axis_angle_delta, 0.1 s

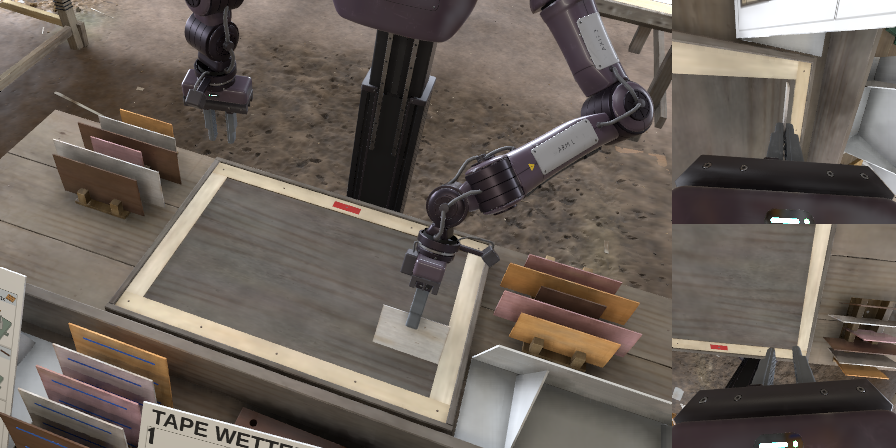R 399 -225 218, -5 2 -100, 18 -98 -3, 24. L 569 205 92, 52 -1 -85, 85 -1 52, 2. Base. Camera 1226 204 979, -67 -16 -73, -32 94 9

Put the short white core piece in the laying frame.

right position: -0.3 -1.4 -0.6; rotation: 0.00 0.07 -1.00 8.5
left position: 2.8 -0.5 -0.8; rotation: 0.01 -1.00 0.00 2.4; gripper: 0.0
base: 0.0 0.0 0.0
